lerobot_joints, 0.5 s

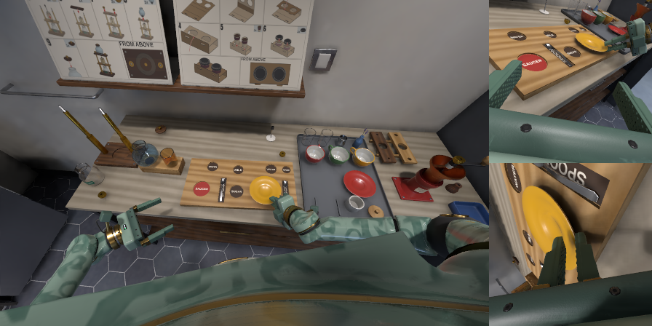R joints 17 44 -78 99 -17 -49 11, 353 -175 43, 71 22 -67, -65 -19 -74, 13. L joints -8 31 -11 77 143 -72 93, 344 216 119, 41 -89 -19, -89 -43 12, 110. Torso joints 547. Base. Camera 89 -13 723, 56 -10 -82, -17 -98 0
{"right_j1.pos": 17.0, "right_j2.pos": 43.5, "right_j3.pos": -78.3, "right_j4.pos": 98.9, "right_j5.pos": -16.9, "right_j6.pos": -49.1, "right_j7.pos": 10.6, "right_grip.pos": 12, "left_j1.pos": -8.5, "left_j2.pos": 31.1, "left_j3.pos": -10.7, "left_j4.pos": 77.4, "left_j5.pos": 142.8, "left_j6.pos": -71.6, "left_j7.pos": 93.2, "left_grip.pos": 100, "t1.pos": 546.6, "forward.pos": 0.0, "left.pos": 0.0, "turn_left.pos": 0.0}

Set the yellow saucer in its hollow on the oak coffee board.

{"right_j1.pos": 16.4, "right_j2.pos": 46.7, "right_j3.pos": -77.9, "right_j4.pos": 103.8, "right_j5.pos": -13.4, "right_j6.pos": -51.9, "right_j7.pos": 9.6, "right_grip.pos": 12, "left_j1.pos": -8.5, "left_j2.pos": 31.1, "left_j3.pos": -10.7, "left_j4.pos": 77.4, "left_j5.pos": 142.7, "left_j6.pos": -71.5, "left_j7.pos": 93.2, "left_grip.pos": 100, "t1.pos": 546.7, "forward.pos": -0.1, "left.pos": 0.1, "turn_left.pos": 0.0}
